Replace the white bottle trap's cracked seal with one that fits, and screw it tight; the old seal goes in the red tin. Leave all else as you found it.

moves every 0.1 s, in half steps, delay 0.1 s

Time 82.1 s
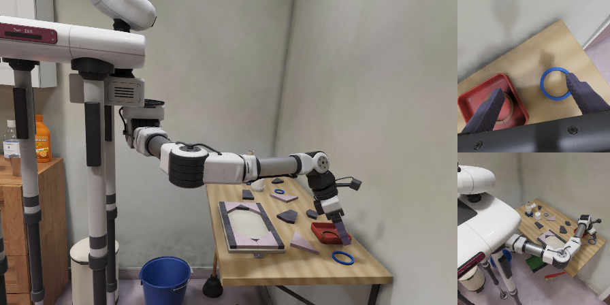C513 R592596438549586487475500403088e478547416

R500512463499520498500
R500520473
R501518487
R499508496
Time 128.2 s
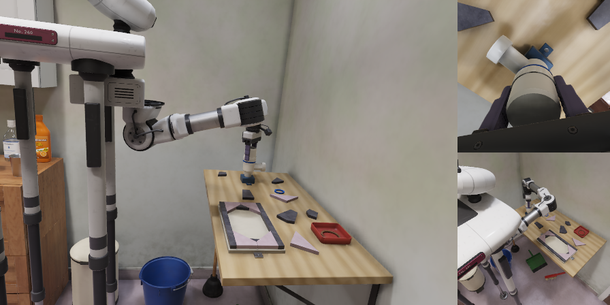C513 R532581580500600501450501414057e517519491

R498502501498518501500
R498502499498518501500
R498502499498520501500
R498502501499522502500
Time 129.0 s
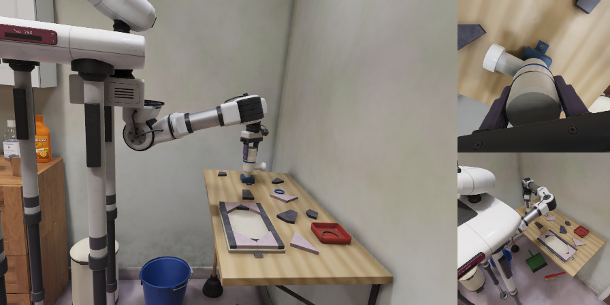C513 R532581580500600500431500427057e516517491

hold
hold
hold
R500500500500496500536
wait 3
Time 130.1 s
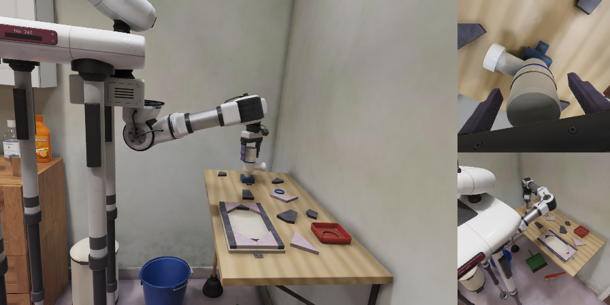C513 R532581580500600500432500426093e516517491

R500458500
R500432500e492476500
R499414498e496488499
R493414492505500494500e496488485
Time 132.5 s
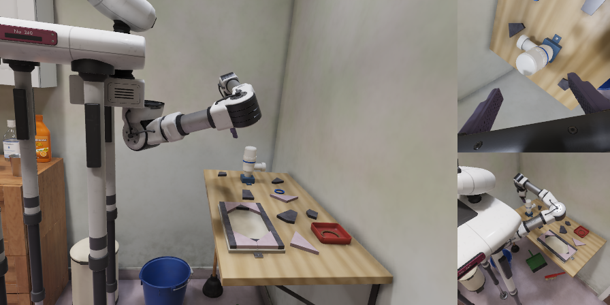C513 R519548569535588532441547434093e510515463

hold
hold
hold
hold
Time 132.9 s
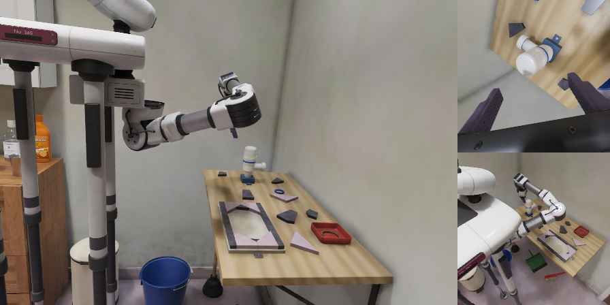C513 R519548569535588532441547434093e510515463

done
